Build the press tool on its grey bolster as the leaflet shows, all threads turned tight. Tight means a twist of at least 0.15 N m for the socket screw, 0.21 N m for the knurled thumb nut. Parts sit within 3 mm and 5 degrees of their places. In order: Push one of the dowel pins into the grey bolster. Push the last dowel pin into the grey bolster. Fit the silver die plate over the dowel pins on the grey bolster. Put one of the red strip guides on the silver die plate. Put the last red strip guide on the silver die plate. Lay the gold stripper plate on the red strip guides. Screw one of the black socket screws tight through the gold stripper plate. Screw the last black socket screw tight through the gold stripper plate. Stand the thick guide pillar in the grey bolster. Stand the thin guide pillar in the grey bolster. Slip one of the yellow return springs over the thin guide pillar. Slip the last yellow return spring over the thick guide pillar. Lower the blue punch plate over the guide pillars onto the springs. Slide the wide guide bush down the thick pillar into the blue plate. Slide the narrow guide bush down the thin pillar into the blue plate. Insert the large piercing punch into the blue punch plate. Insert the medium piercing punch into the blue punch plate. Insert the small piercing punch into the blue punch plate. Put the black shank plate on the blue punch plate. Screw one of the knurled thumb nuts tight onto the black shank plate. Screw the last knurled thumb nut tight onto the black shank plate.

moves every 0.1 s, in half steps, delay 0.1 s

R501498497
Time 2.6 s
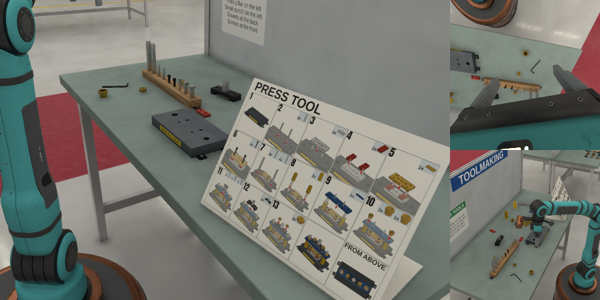C529 R394558589500600500416500555110

R501494497
R501488494
R505484485
R510484472
R521486448500498500500
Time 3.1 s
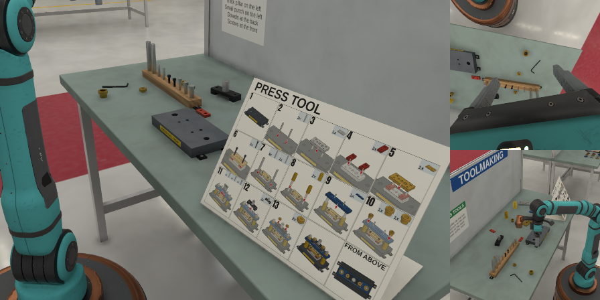C529 R394557588500600500416500555110

R533490422
R544494391500496500500
R554496366
R560498348500496500500
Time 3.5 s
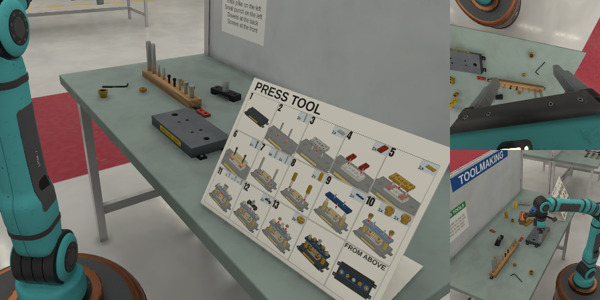C529 R398555578500600500416500554110

R565500339500496500500
R566502337500496500500
R566502336502496499500
R565504337501496497500
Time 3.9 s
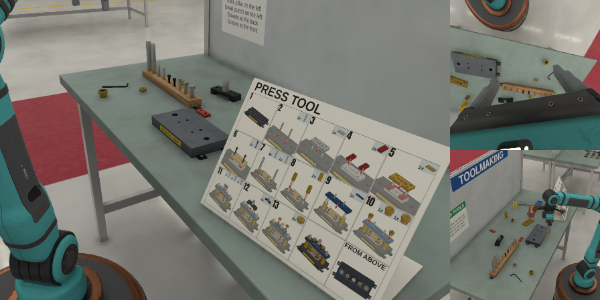C529 R408555554499600500414499552110

R565504336499494498500
R563504340
R561504347499496498500
R558504355499496498500
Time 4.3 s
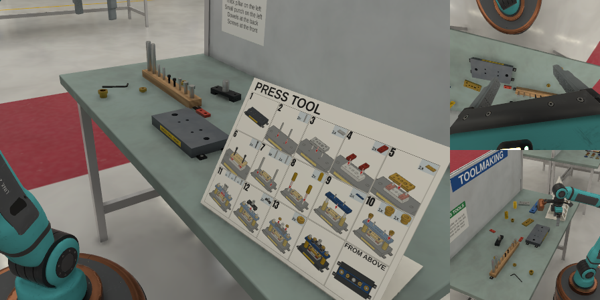C529 R419556528499600500413499549110

R553504365
R549504374499496498500
R546504384
R544504389
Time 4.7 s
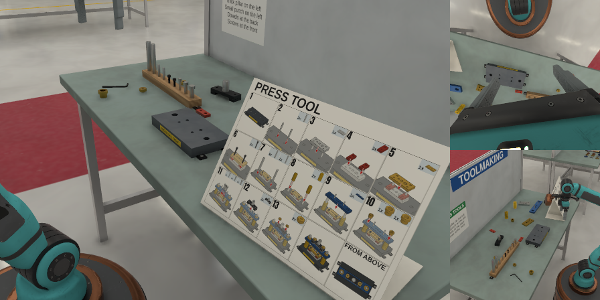C529 R428557506499600501412499548110

R543502395499498498500
R542502400497496499500
R541502403
R541502406
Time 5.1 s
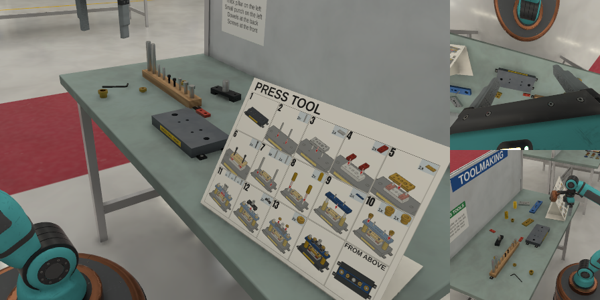C529 R434558489499600501411499546110

R541502405498498496500
R541502405498498496500
R541502405
R541502405497498499500
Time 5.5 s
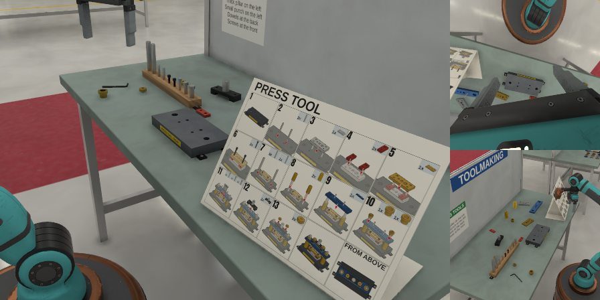C529 R441559474500600501411499545110

R541502403497498499500
R542502401497496499500
R544504395
R547504392
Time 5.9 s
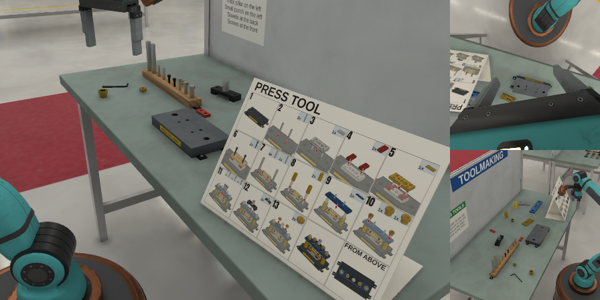C529 R447559459500600501410500544110

R550504384498498501500
R552504377498496501500
R556506367
R559508354497496499500
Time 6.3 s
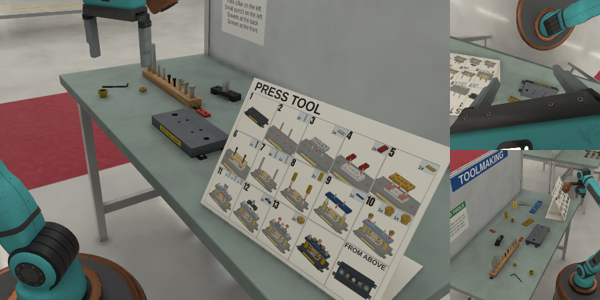C529 R454560442500600501409500542110

R559508353497496499500
R555510362
R546512384498496501500
R535514412
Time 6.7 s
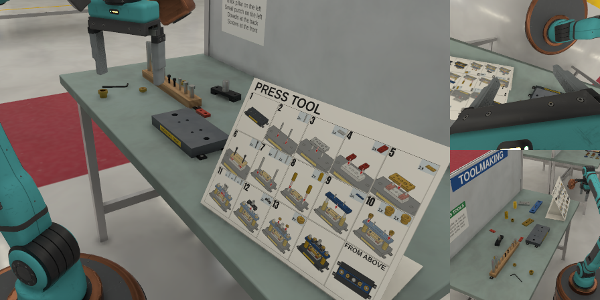C529 R463562421501600501409500540110

R524514441
R513514466
R504512485
hold
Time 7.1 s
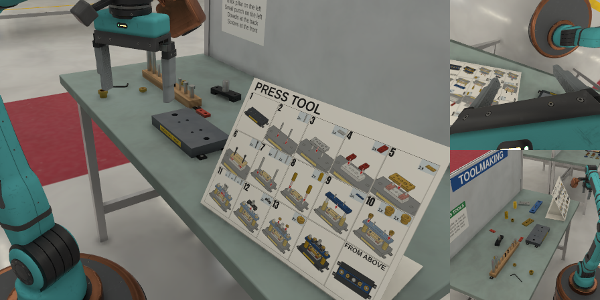C529 R468564410500600501408500539110

R499504498
hold
hold
hold
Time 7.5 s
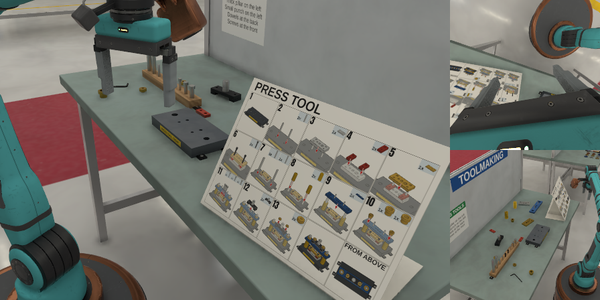C529 R468565409500600500408500539110

hold
hold
R497498497
R497496497
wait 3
R497500499500500500460
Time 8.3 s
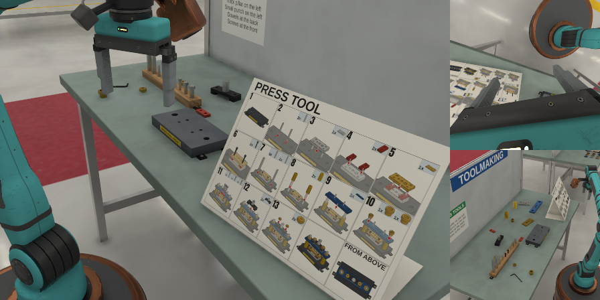C529 R468565409500600500408500539110

R497502503500502500460
R497508519500506500460
R495512539500514500460
R491518569500524500466
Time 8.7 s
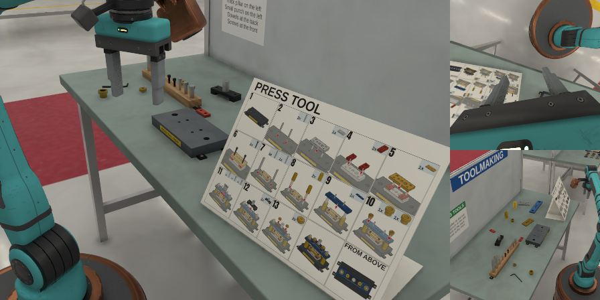C529 R468566410500600500408500540060

R488520598500534500500
R487522621500538500500
R485522632500540500500
R484524638502540499500
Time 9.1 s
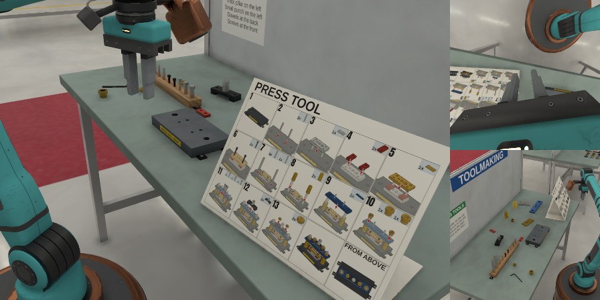C529 R467569423499600500416500554026

R484524636502538499500
R484524636502538499500
R486524634501538499500
R487524634501538499500
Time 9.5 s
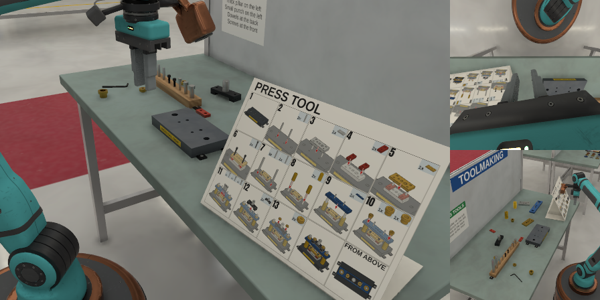C529 R464573445499600499429500571026

R487524634503538500500
R487524634503538500500
R486524634503538500500
R487526637503538499500
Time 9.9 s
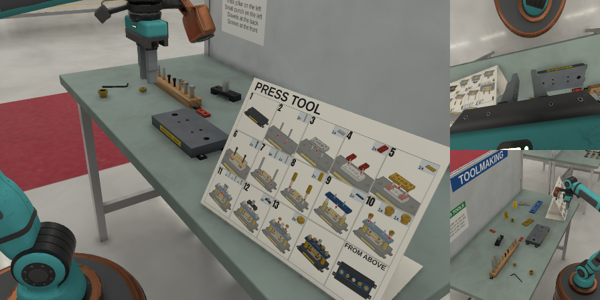C529 R462577467500600499446501584026

R485526642503538499500
R486528647503540499500
R484528655503542499500
R483530663502546501500
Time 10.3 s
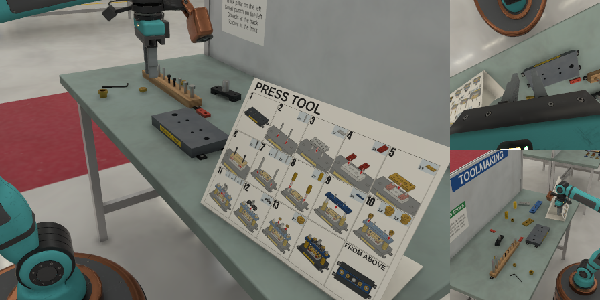C529 R460581489500600499465501594026

R483532669502548501500
R485534673502548500500
R484534676502548500500
R482534677504548500500
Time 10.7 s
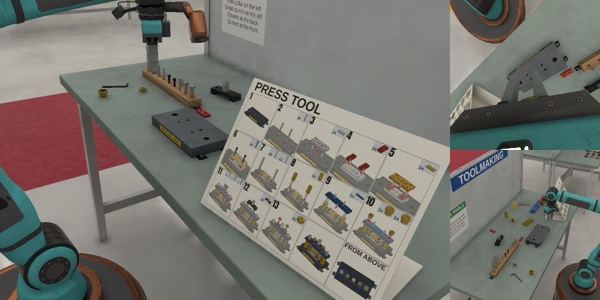C529 R458586515500600499490501599026

R482534677502548500500
R481534677502550500500
R481534677502550502500
R481534678502550502500
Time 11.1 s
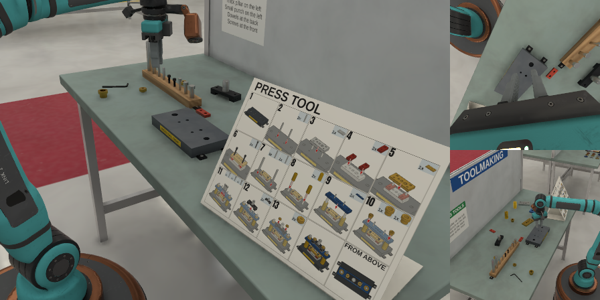C529 R455592543501600499516501599026

R483534675502548501500
R482534677502548499500
R483536676502548499500
R483538676502548499500
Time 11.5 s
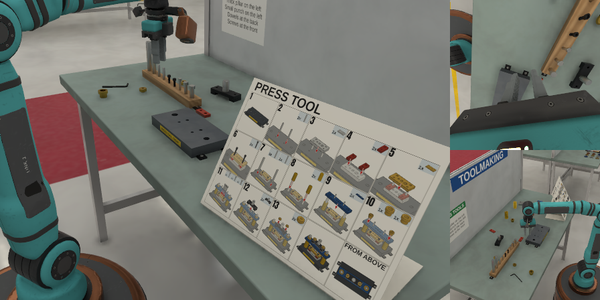C529 R453597571500600499542501591026

R483540676503550501500
R483540673501550502500
R485542666501548502500
R486544649501544502500
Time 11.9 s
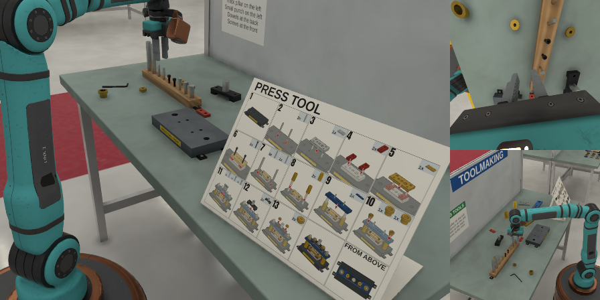C529 R450604599500600499565500576026

R488548622503538500500
R491552591503530500500
R495558557503520500500
R498564533502512501500
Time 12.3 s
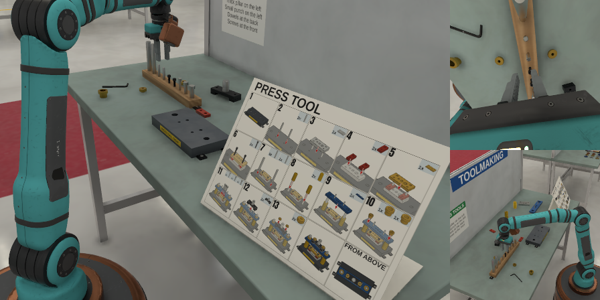C529 R448611620500600499580500560026

R498568513
R499570504
R498562499
R499548497
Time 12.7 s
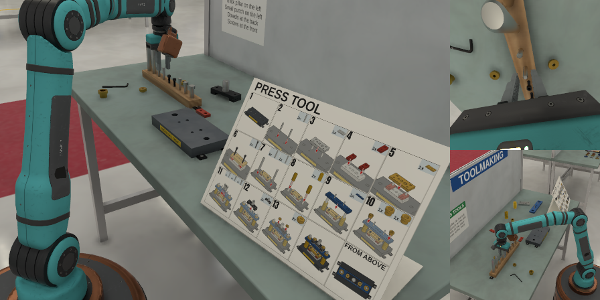C529 R448622625500600500583500555026

R499530497
hold
hold
hold
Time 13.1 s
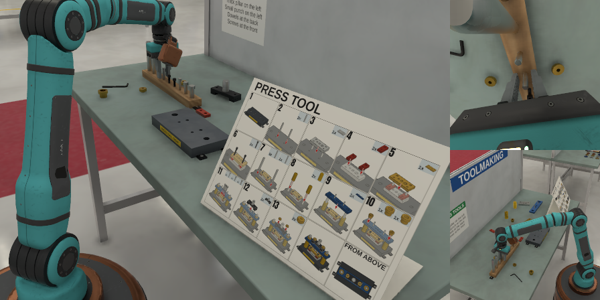C529 R448629625500600500583500555026

hold
hold
hold
R502496497
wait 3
R501496498500500500474
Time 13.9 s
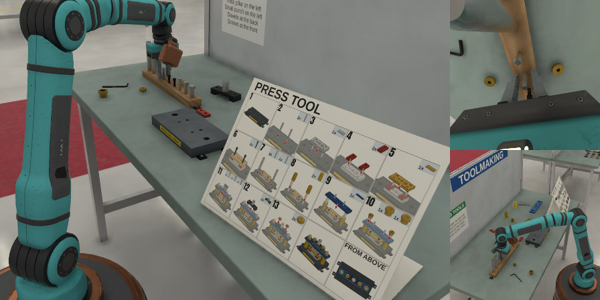C529 R448629625500600500583500555026

hold
hold
hold
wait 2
R499484497
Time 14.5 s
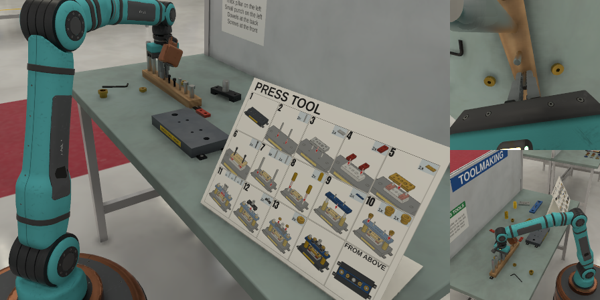C529 R448629625500600500583500555009

R499470497
R499450497
R501438496
R503430488
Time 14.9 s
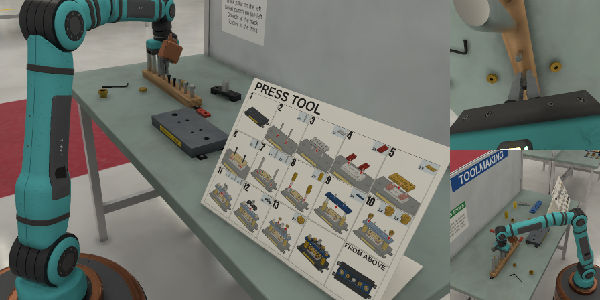C529 R448624625500600500583500555009

R508430477
R517436453
R527444427
R539458394
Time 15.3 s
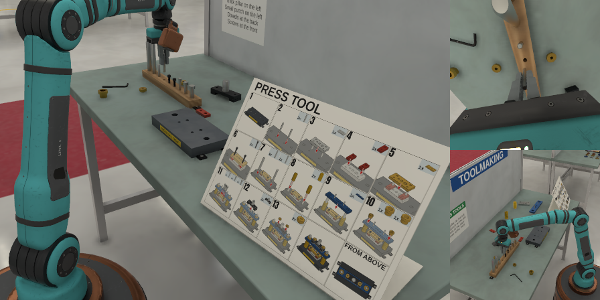C529 R449614620500600500583500555009

R547470368
R555484349
R559494340
R560502335
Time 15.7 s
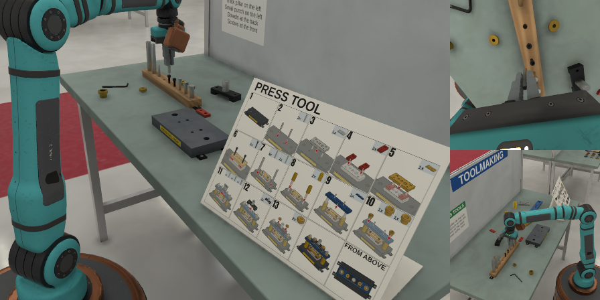C529 R457610600499600501583500555009

R561506334
R560510333
R560512333
R559514334
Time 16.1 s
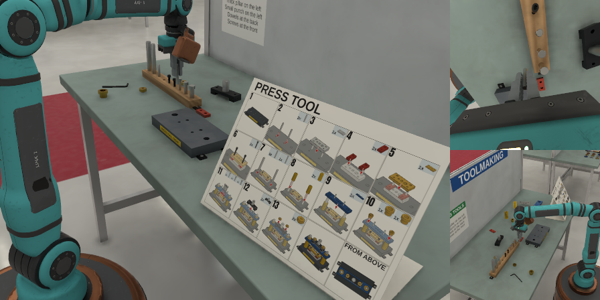C529 R467611574499600501583500555009

R560516333
R560518333
R560518333
R559518337
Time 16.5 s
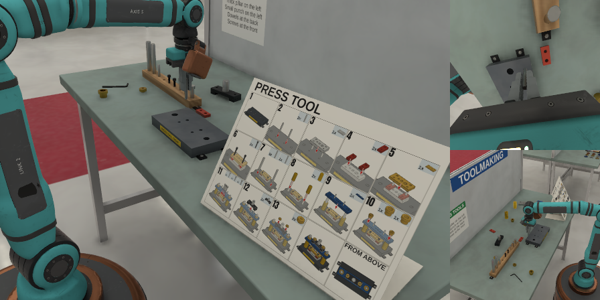C529 R476614548499600501583500555009

R557518345
R549518364
R540520387
R529518418
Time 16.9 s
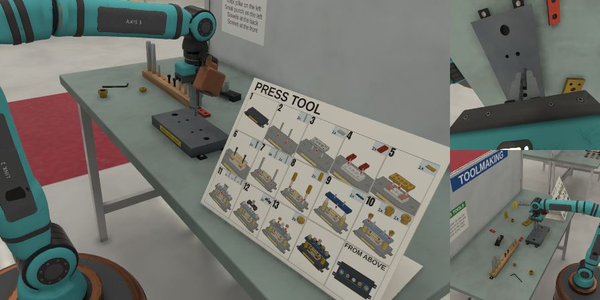C529 R485617524499600501583500555009

R519518447
R510514471
R504512486
hold
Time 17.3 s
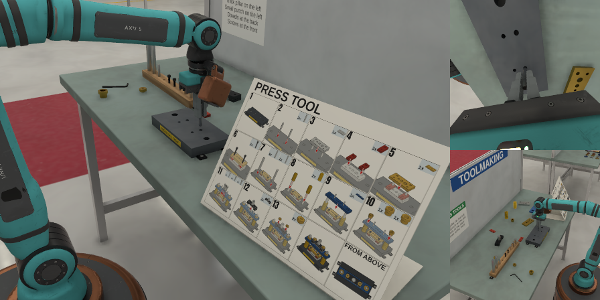C529 R488620516499600500583500555009

hold
R498500499
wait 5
R497498501
hold
hold
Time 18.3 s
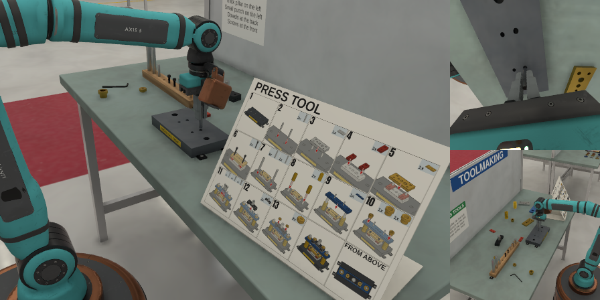C529 R489621515500600500583500555009

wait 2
R497498501
R497500501
R497504501
R498508499
R498510499
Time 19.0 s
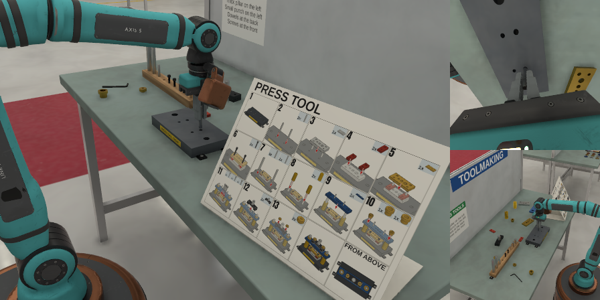C529 R488622516500600500583500555009

R498510499
R498510499
R498512499
R498512499
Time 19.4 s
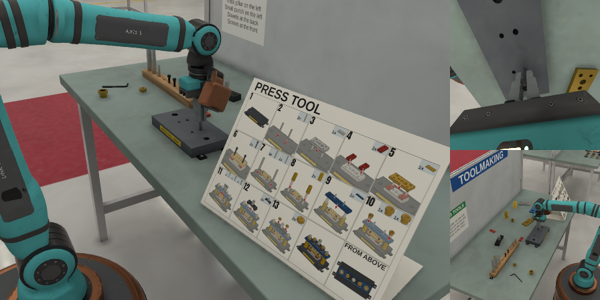C529 R488623516500600500583500555009

R498516499
R498518499
R498520499
R498522499
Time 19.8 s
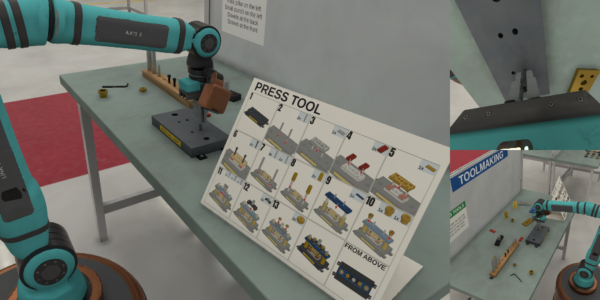C529 R488625516500600500583500555009

R498524499
R498496499500500500500
hold
hold
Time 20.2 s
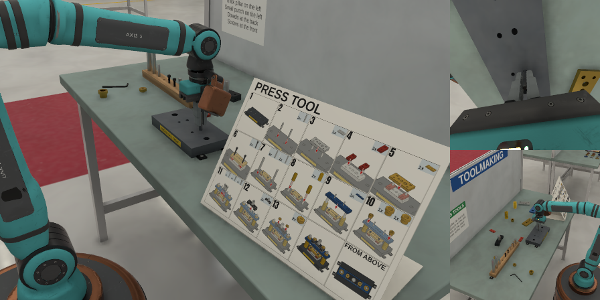C529 R488626516500600500583500555009

hold
hold
hold
R498498499
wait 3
R498494499500500500513
R498490499
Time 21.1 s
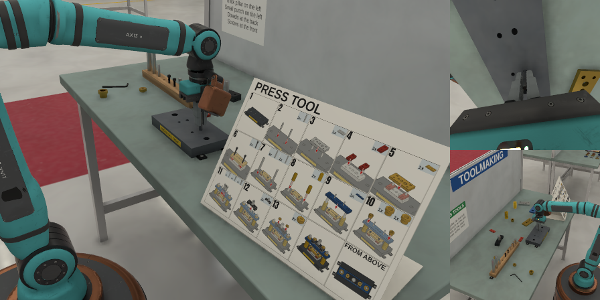C529 R488626516500600500583500555009

R498484499
R498480499
R498470499
R498460499
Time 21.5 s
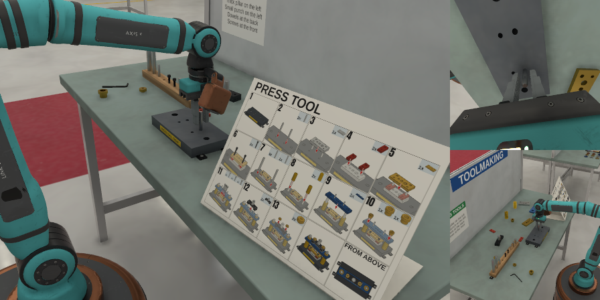C529 R488624516500600500583500555022

R498452499
R498450499
R498458499
R498468499
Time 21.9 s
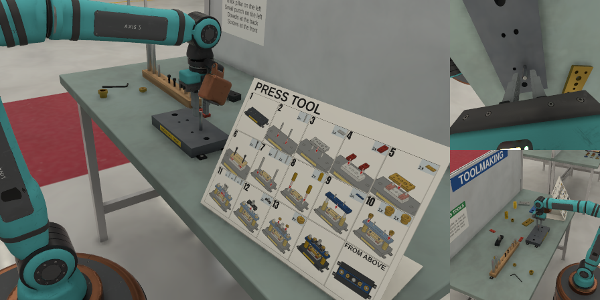C529 R489618516500600500583500555022

R498480499
hold
hold
hold
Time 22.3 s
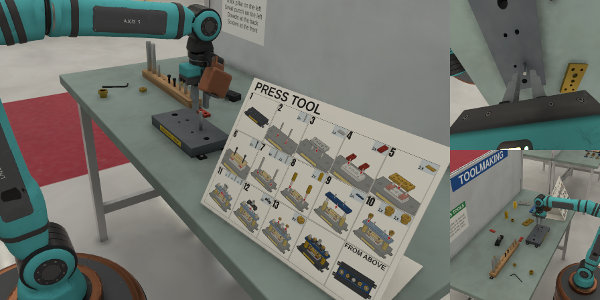C529 R489614516500600500583500555022

R498498499500500500478
hold
hold
hold
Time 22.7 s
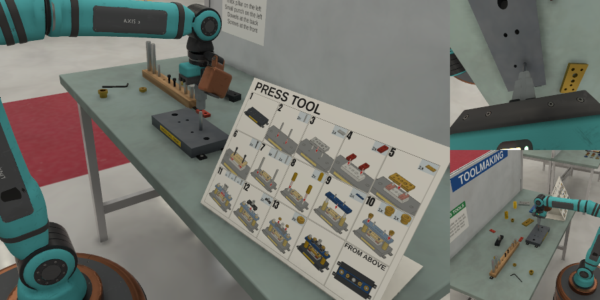C529 R489614516500600500583500555000

hold
R498502499
R498506499
R498512499
R498514499
R498514499
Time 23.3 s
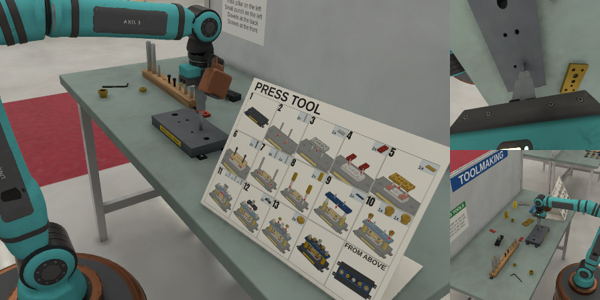C529 R489615516500600500583500555000

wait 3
R498508499
R498514499
R498520499
R498526499
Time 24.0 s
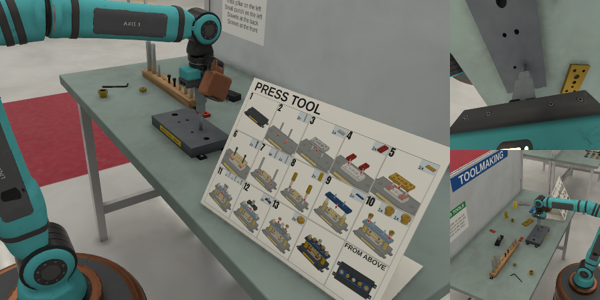C529 R489616516500600500583500555000

R498528499
R498526499
R498524499
R498526499
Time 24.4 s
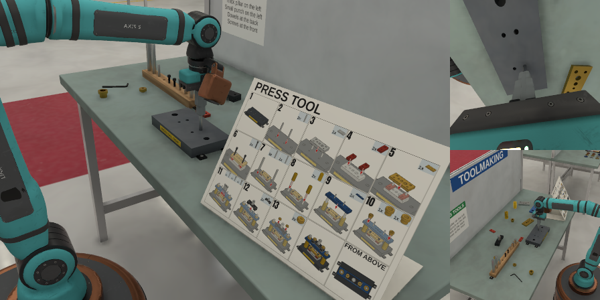C529 R489619516500600500583500555000

R498526499
R498530499
R498532499
R498534499
R498536499
hold
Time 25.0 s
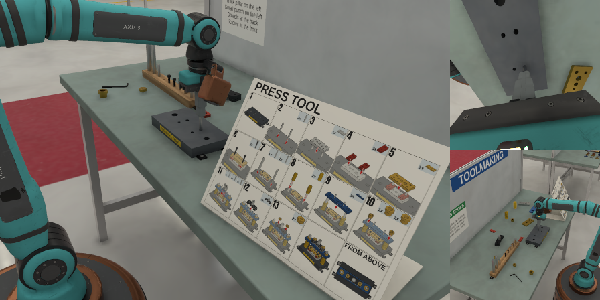C529 R488619516501600500583499555000

hold
R498504499
hold
R498490499
R497474501
R492462512
